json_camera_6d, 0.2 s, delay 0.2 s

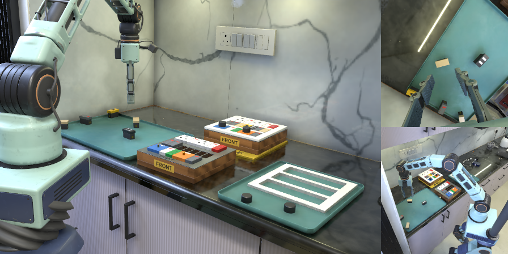R -210 -112 1433, -3 96 28, 15 28 -95, 56. Base. Camera 421, 3 -96 -28
{"arm": {"position": [-0.210, -0.112, 1.433], "rotation": [0.988, -0.018, 0.155, 0.153, 0.279, -0.948], "gripper": 0.056}, "base": [0.000, 0.000, 0.000]}

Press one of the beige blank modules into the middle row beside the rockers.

{"arm": {"position": [-0.193, -0.065, 1.453], "rotation": [0.988, -0.017, 0.154, 0.152, 0.278, -0.948], "gripper": 0.056}, "base": [0.000, 0.000, 0.000]}
